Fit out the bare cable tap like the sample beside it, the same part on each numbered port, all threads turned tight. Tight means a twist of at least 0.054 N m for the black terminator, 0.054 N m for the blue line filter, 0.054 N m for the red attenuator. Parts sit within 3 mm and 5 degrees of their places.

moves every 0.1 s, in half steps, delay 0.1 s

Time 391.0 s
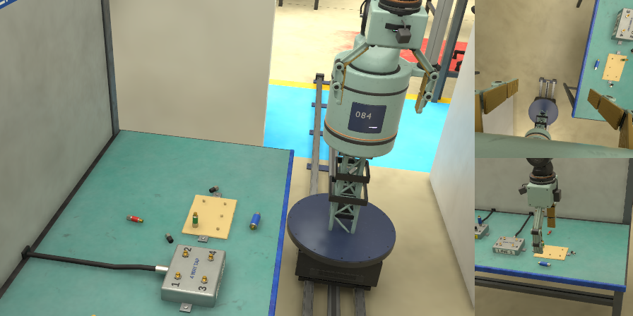C532 R597640540500600500401500515176e623497640

hold
B503500496
B512500485
B526500471
B539501456
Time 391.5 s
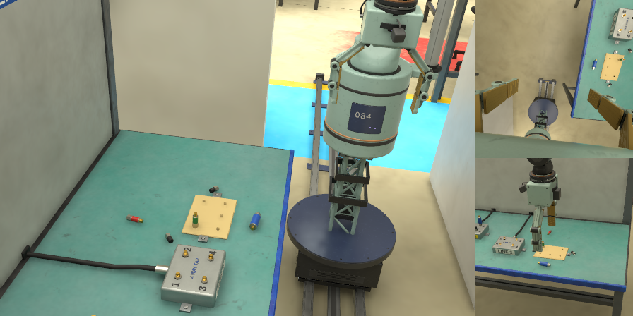C532 R590640538499600500402499519176e619497637

B549502444
B557504435
B562508429
B564511426
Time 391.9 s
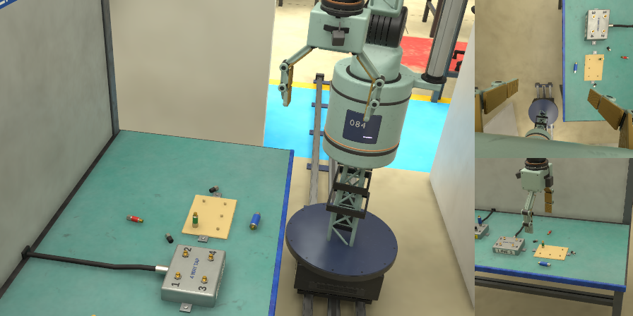C532 R554640528500600500407500536176e600497620

B563513427
B558516431
B550517439
B540516449
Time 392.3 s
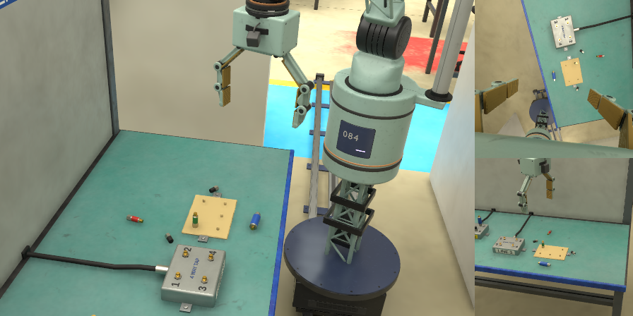C532 R522640523501600500415501552176e585497607

B529513462
B517508477
hold
hold
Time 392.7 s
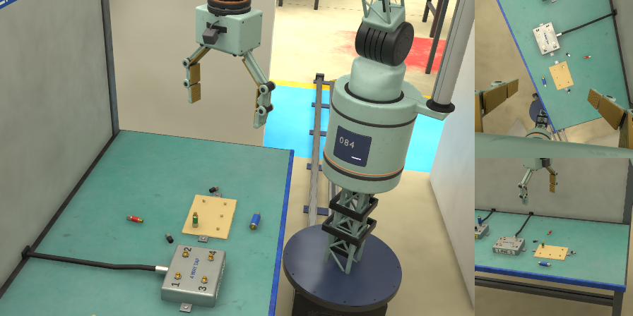C532 R505640524501600500420501560176e574497599

hold
hold
hold
hold
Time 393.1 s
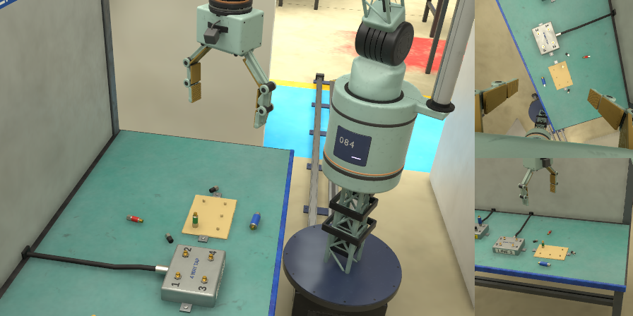C532 R506640524500600500420500560176e575497600

hold
R493514495504492499460
R484530490510484501460
R476546485516476502460
R470550483520470503460
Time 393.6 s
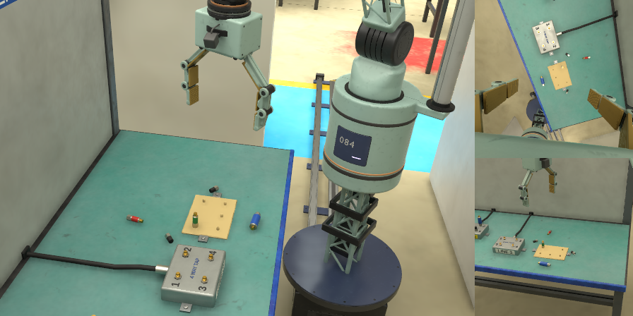C532 R504644522499600505416497554167e571501593

R468552482522466504460
R466554482522466504460
R468548482522468504460
R466546482521468505460
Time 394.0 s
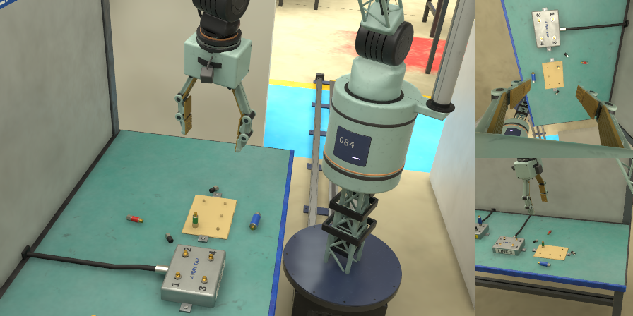C532 R497655519496598519406490531110e564513579

R469548480521466505460
R471548481522466504460
R468548482522468504460
R467550480524468504468
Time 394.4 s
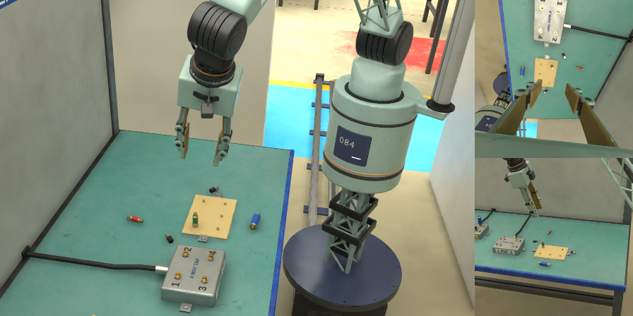C532 R490664515489594533401486506052e560524566

R469552480524468504500
R468556482525468502500
R469560485527468503500
R468564482527470503500
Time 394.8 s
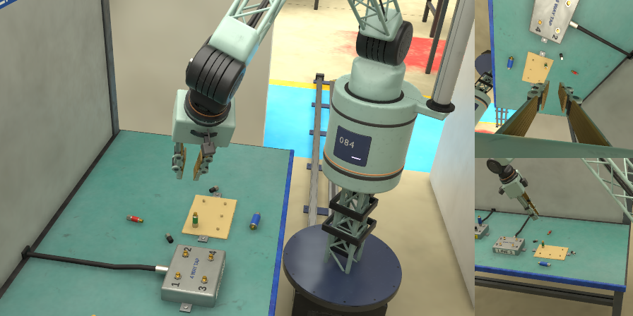C532 R484675512480587545402487482028e557539553

R469574480527470501500
R470582483527472501500
R474594484525476500500
R479598488523480500500
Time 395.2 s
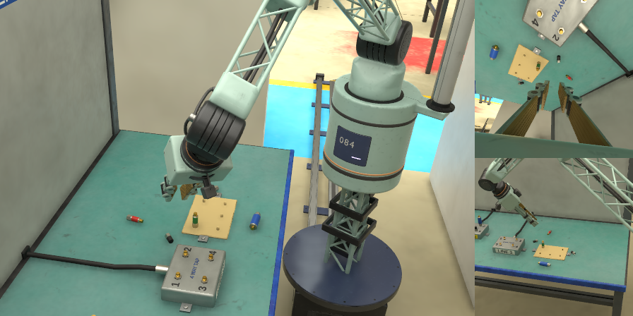C532 R477691508471577557408494461028e553559539

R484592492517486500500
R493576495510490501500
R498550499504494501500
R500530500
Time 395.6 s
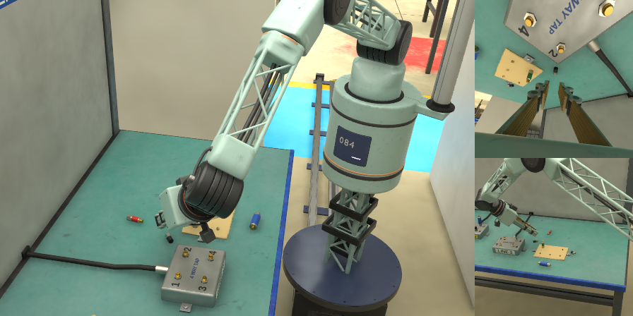C532 R475708506467570563411500454028e551575532

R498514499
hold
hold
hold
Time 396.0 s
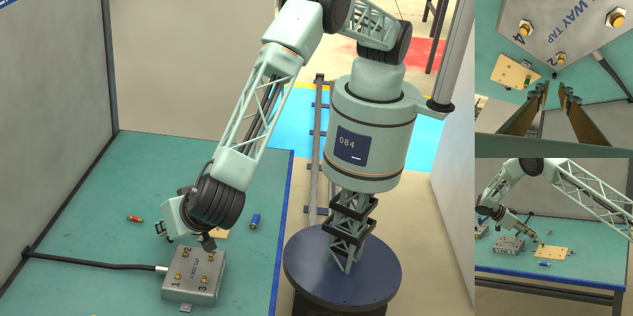C532 R475711506466570562412500453028e551576531

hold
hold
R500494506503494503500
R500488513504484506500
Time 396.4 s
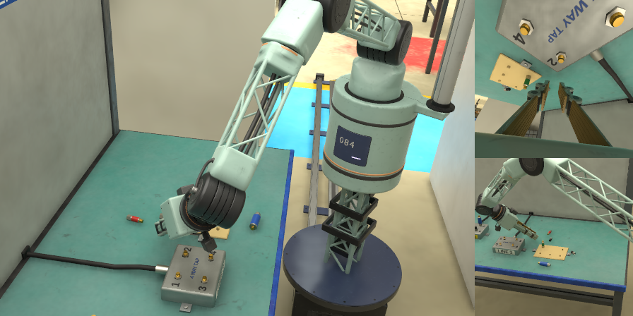C532 R474711506466571562412499453028e551575531

R502488520506474508500
R500490525507468509500
R498498529508464507500
R498498529508462507500
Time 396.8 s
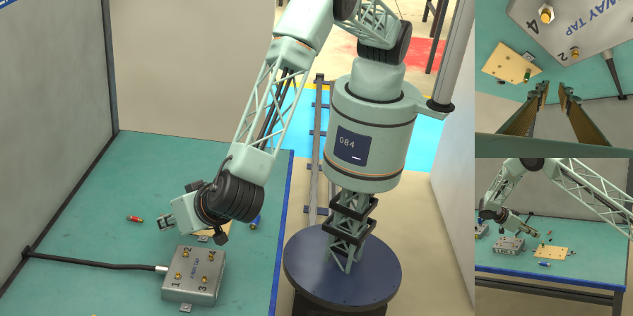C532 R474709511451565558423497437028e557566533

R499498534507462505500
R497498533504462501500
R496500537501462496500
R493500538500464494500
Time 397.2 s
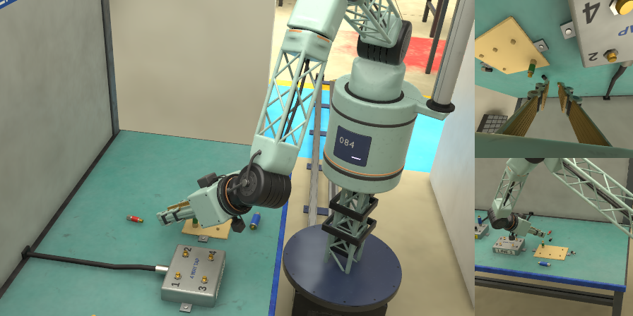C532 R473709517434562544443498418028e560556537

R492502540499464491500
R492504540498466489500
R494504536496470486500
R494506530496476486500
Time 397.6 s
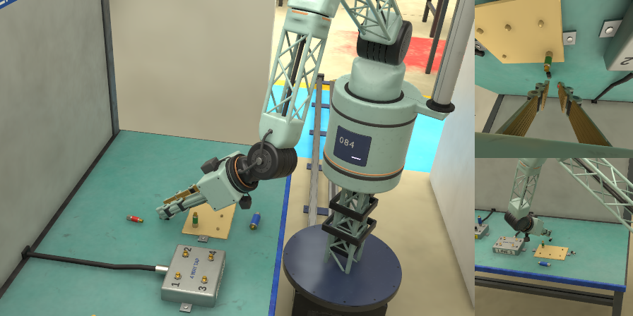C532 R472709525429566525467500406028e558545547

R496508522498486489500
R497508514498492493500
hold
hold
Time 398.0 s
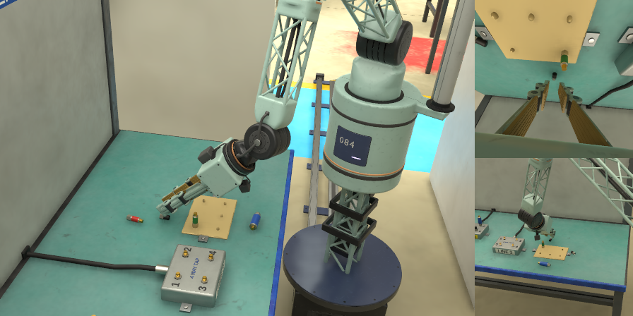C532 R471711529431570516477500403028e555542552

R500500500
hold
R500502500
R499510502
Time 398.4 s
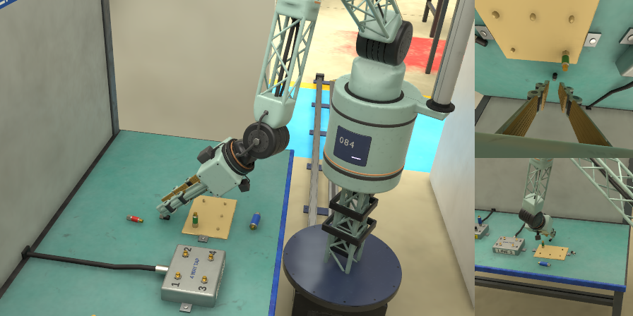C532 R471711529431571517477500403028e555542552

R499520502
R499526502
R500526500
R500520500
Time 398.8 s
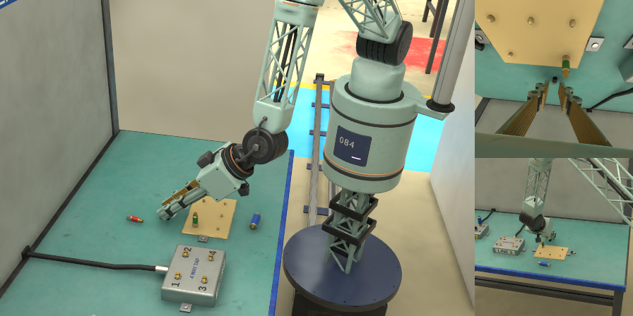C532 R471715530431571517477500403028e554544550

R500514500
R500506500
hold
hold
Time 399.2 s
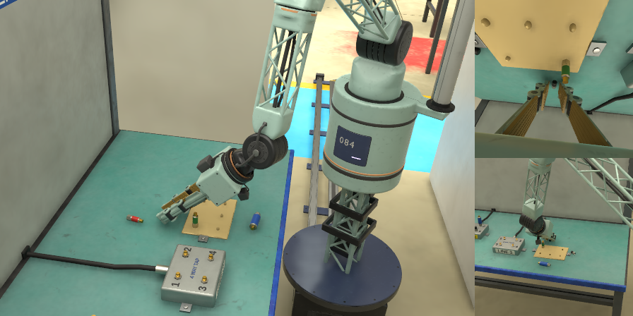C532 R471717530431571517477500403028e553547549

hold
R500500500500500500472
hold
hold
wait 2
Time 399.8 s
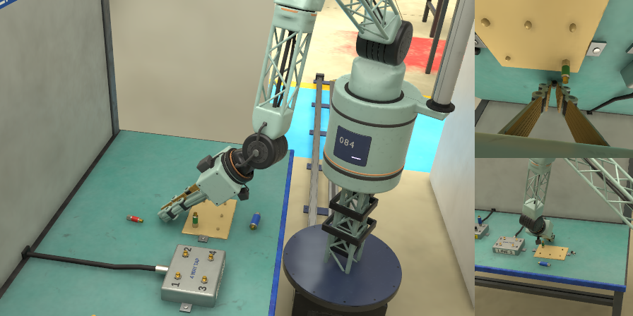C532 R471717530431570517477500403013e553547549

hold
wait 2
R501480492500502500500
R503462480502506501500
R508456460506514500500
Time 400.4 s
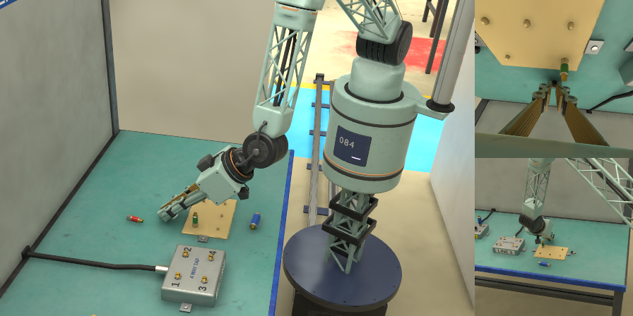C532 R471714528431570518475500403012e554545549

R510466442510522497500
R511474432509526493500
R513478434505526487500
R509482438500526483500
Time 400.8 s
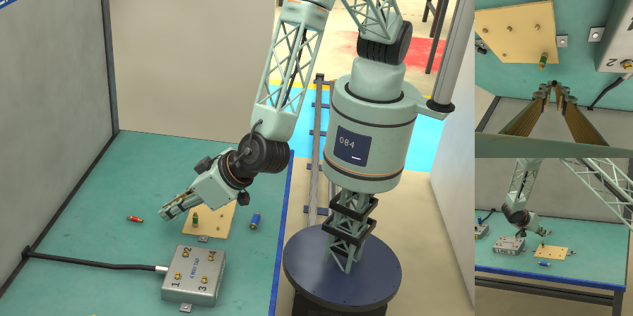C532 R474707516440573533459508409012e559548544

R508484441495524477500
R505488444490522473500
R503490450487520470500
R502490454485518469500
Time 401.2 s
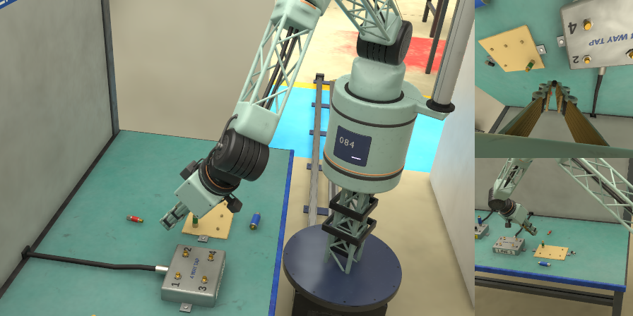C532 R475705505457581539447512416012e557551543

R503490456484516469500
R501492462482514466500
R500494464480512465500
R499496466479510465500
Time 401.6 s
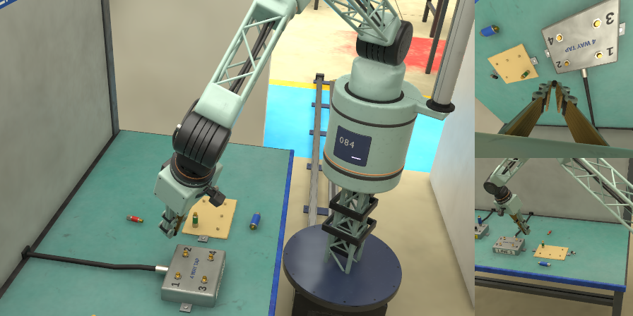C532 R476702495484593533441518421012e547556546

R499496466478508467500
R498496470476508466500
R497498471475506468500
R497500471473504467500
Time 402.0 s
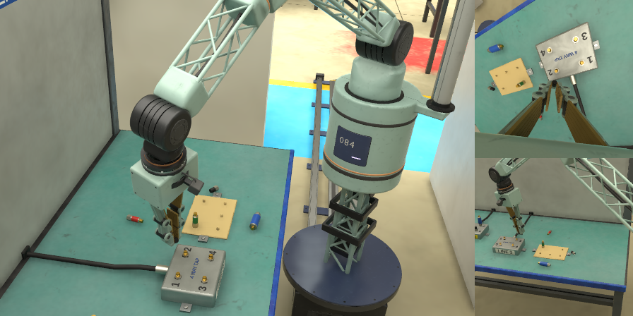C532 R477701488507598519442519421012e537560550

R499498472473504467500
R500500475471504468500
R500502477471504468500
R500504477470504470500
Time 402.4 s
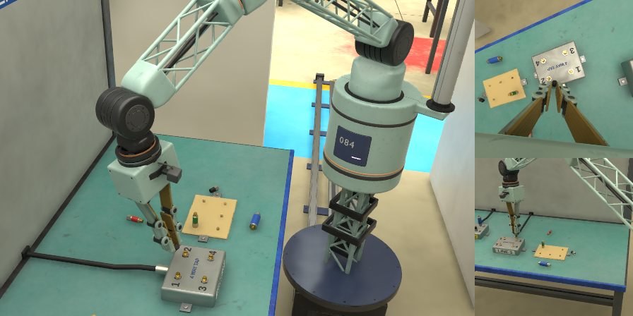C532 R477701482525597503445517419012e530564554

R498504476470502470500
R500504477470502470500
R500506477468502472500
R501508479467504473500
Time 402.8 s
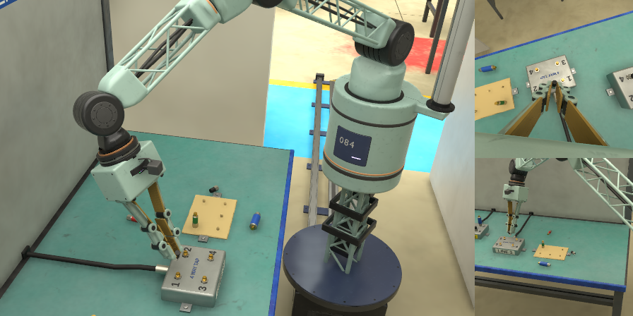C532 R478701475545587483448511416012e518574560

R500508481467504473500
R500508483472504477500
R500510487477502481500
R501510492483502488500
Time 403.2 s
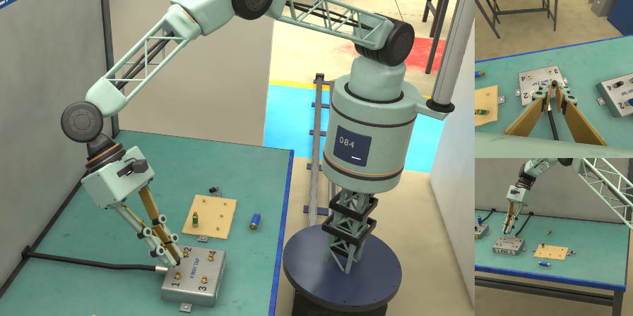C532 R478702471557575466448502415012e510582564

R499510497490502492500
R501506498495502496500
R502502501
hold
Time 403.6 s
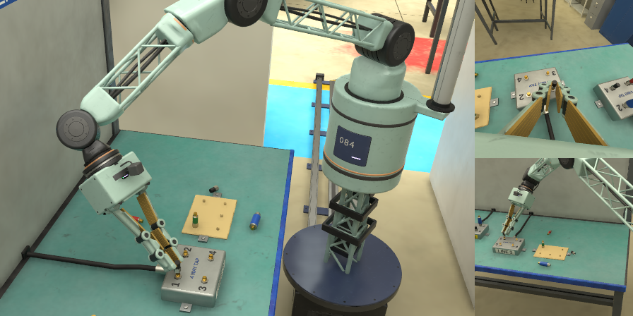C532 R478703470560570462447499415012e508584565

hold
hold
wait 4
R500504500
R502508501
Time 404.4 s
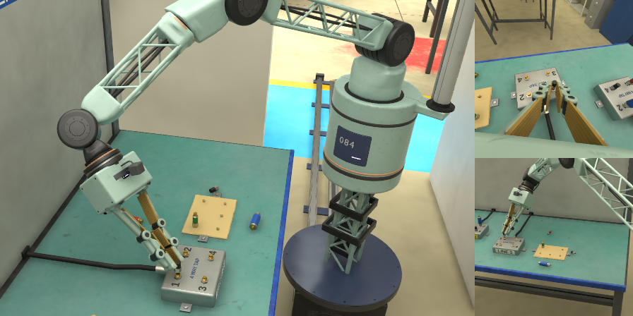C532 R478704470560571462447499415012e508584565

R502510501
R500508500
R498508499
R500508500
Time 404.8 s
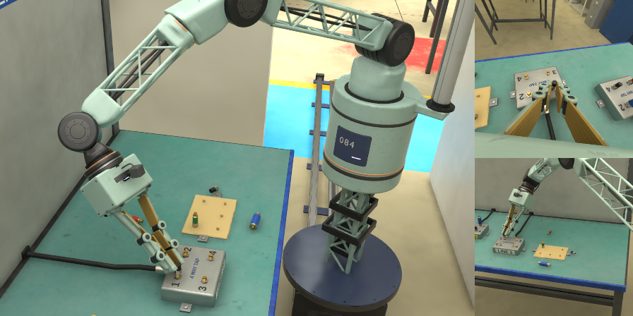C532 R478705470560571462447500415012e508585565

R500510500
R500508500
R500506500
hold
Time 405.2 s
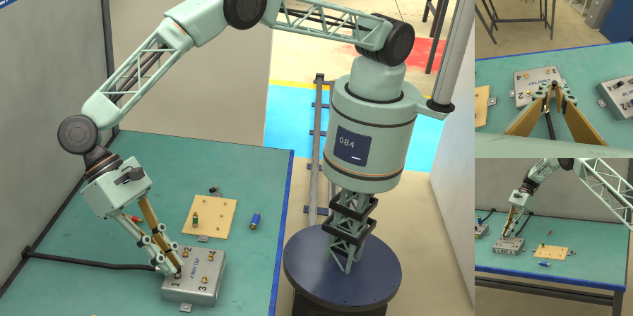C532 R478707470560571462447500415012e508586565

R500504500500500500500
hold
hold
R502502501500500500510
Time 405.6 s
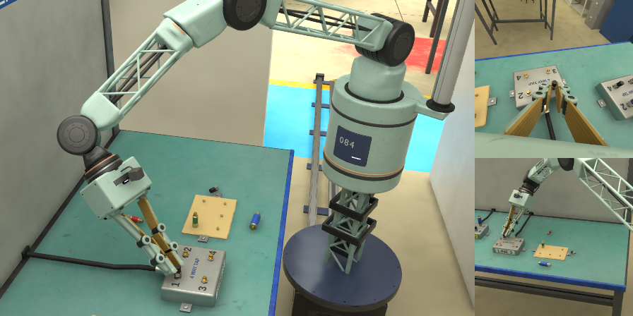C532 R478707470560570462447500415012e508587565

hold
hold
hold
hold
hold
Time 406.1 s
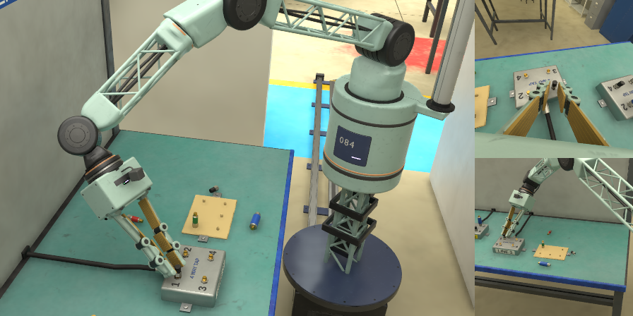C532 R479707470560570462447500415022e508587565

R500500500501500503500
R501498498506500508500
R503496497509500516500
R506494496517500525500
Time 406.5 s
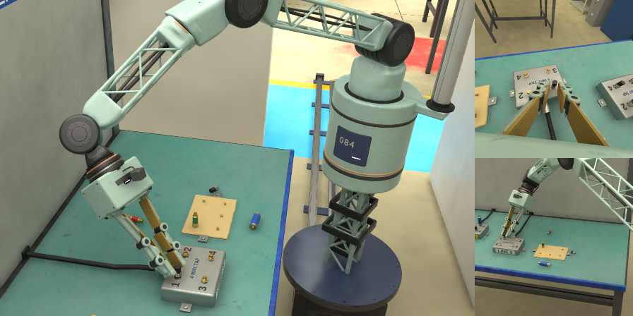C532 R479707470557574464447500415022e510583564

R508492496520500533500
R508490494523500536500
R508492494525500538500
R506494494525500538500
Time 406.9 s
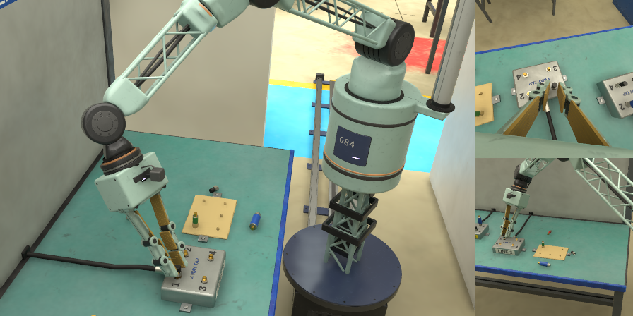C532 R480706469538589475447500415022e522569559

R510494495525500538500
R508494494526500539500
R509494493525500538500
R508494494522500533500
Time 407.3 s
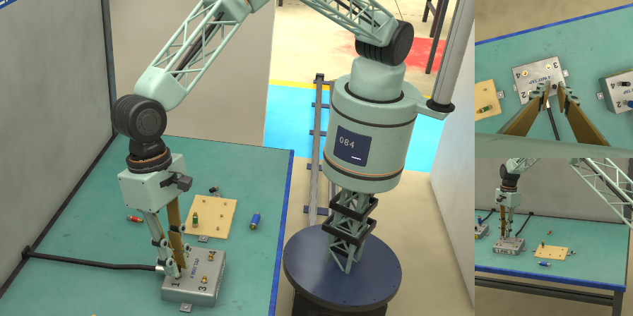C532 R482705468518598488446500416022e532561554

R506494496518500528500
R503498497514500520500
R503500497511498512500
hold
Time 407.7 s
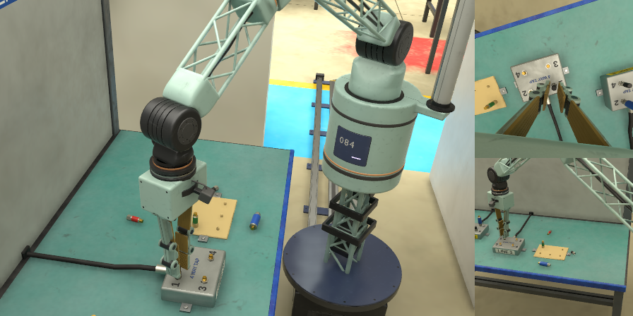C532 R483704467501600499447500415022e543557548

R500500500501500503500
hold
hold
R500500500500516500478
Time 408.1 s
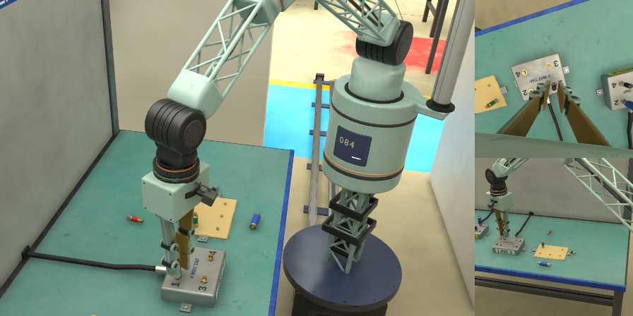C532 R483704467500600500447500415022e544557547

R500500500500534500500
R500500500500556500500
R500500500500574500500
R500500500500584500500
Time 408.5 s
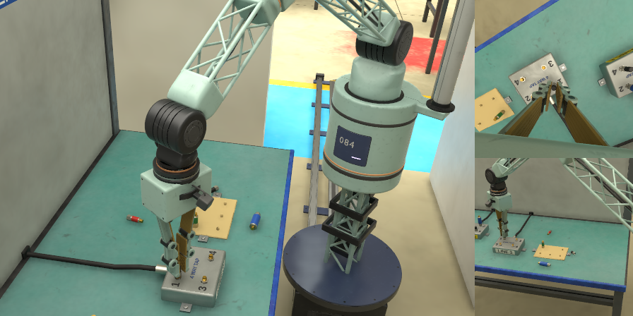C532 R483704467500600500420500440012e544557547

R500500500500584500500
R500500500500584500500
R502500501500584500500
R502500501500584500500
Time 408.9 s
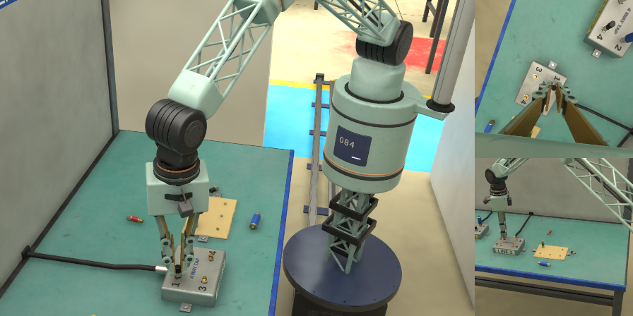C532 R483704467500600500400500497012e544557547

R502500501500584500500
R502500501501584498500
R502500501501584498500
R502500501500584500500
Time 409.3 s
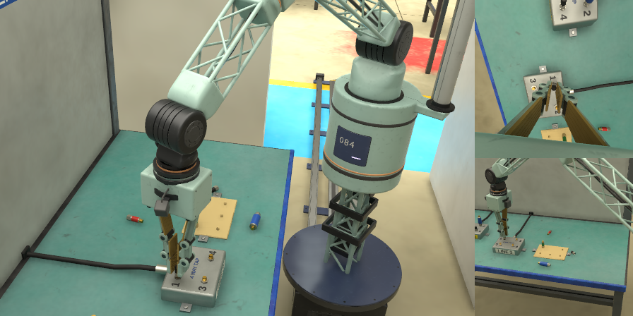C532 R483704467500600500416500555012e544557547

R502500501500584500500
R502500501501584498500
R502500501501584498500
R502500501500584500500
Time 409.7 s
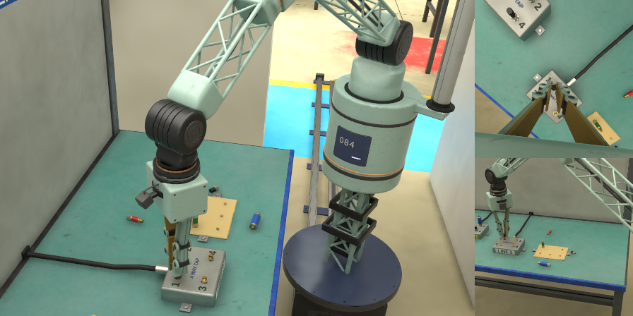C532 R483704467500600500463500593012e544557547

R502500501500584500500
R502500501500584500500
R502500501501584498500
R502500501498582499500
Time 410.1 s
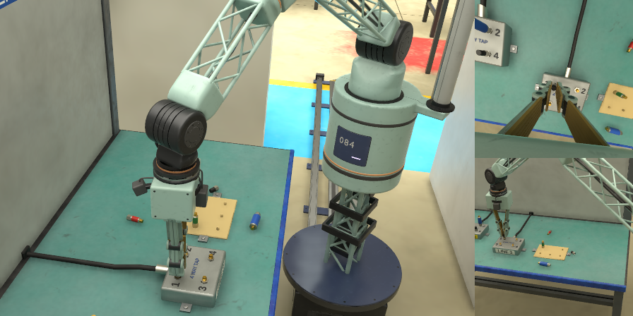C532 R483704467499600500523500597012e544557547

R502500501498582499500
R502500501500584500500
R502500501501584498500
R502500501501584498500
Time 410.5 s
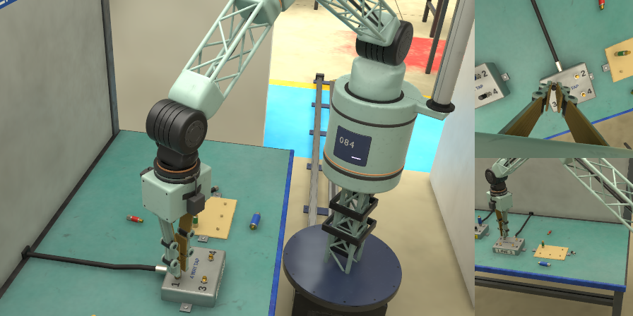C532 R483704467500600500574500567012e544557547

R502500501500584500500
R503500499500584500500
R502500501500584500500
R500500500500584500500
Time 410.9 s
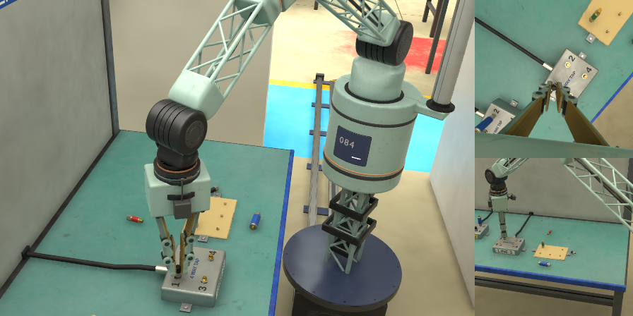C532 R483704467500600500599500513012e544557547

R500500500500584500500
R500500500500584500500
R500500500498562499500
R500500500500530500500
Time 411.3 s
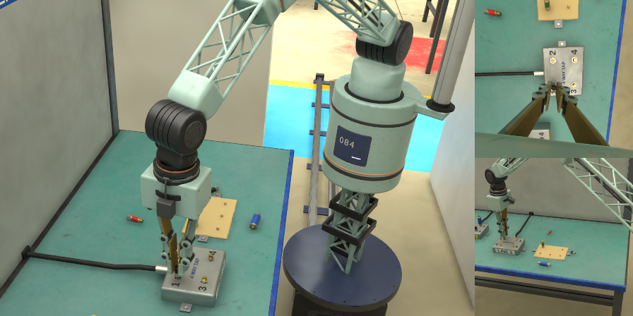C532 R483704467500600500591500459012e544557547

hold
hold
R500500500498498499510
R500500500498484499508
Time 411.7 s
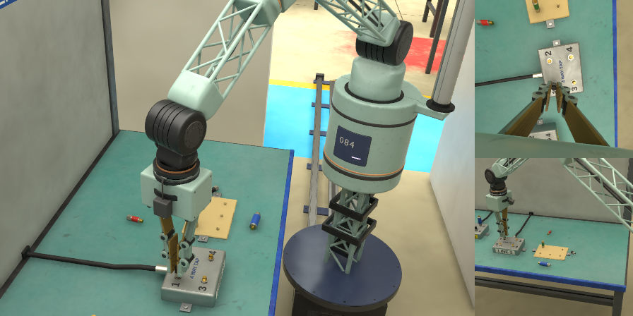C532 R483704467500600500590500456012e544557547

R500500500500466500500
R501500498500444500500
R501500498500426500500
R500500500500418500500
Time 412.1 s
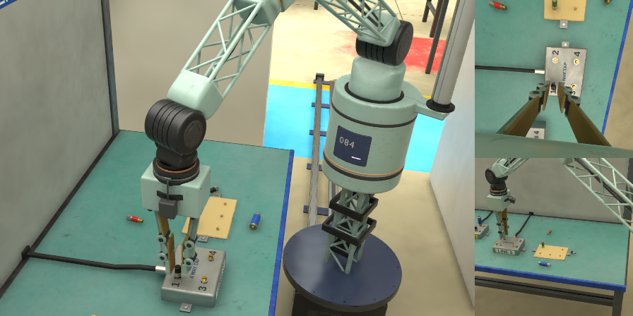C532 R483704467500600500599500484023e544557547

R500500500500416500500
R500500500500416500500
R500500500500416500500
R500500500500416500500
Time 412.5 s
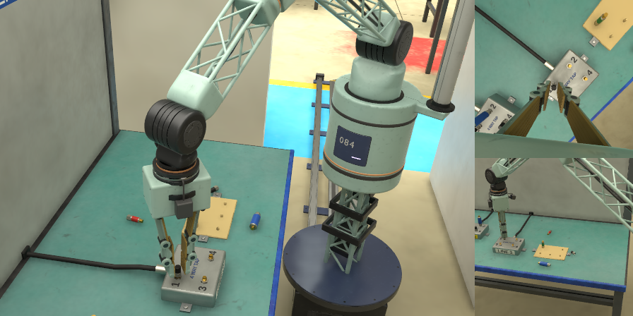C532 R483704467500600500590500543021e544557547

R500500500500416500500
R500500500500416500500
R500500500500416500500
R500500500500416500500
